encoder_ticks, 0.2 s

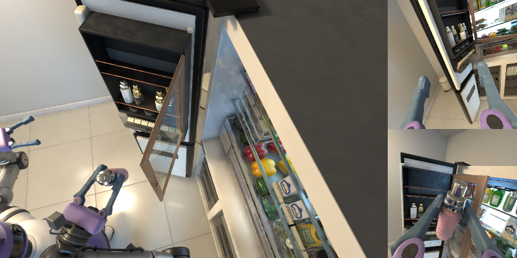R joints 126 39 -41 114 -129 102 55, 359 -221 330, 99 7 15, 8 -99 -9, 33. L joints 39 41 29 144 -99 90 15, 372 285 39, 84 -54 -9, -54 -84 -6, 100. Torso joints 290. Camera 321 -448 862, 42 19 -89, 49 -87 4
3479,2495,1582,3348,584,3212,2676,33,2491,2513,2382,3685,918,3074,2221,100,290

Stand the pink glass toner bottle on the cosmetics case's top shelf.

3463,2431,1510,3331,473,3180,2721,0,2492,2513,2382,3685,918,3074,2220,100,290
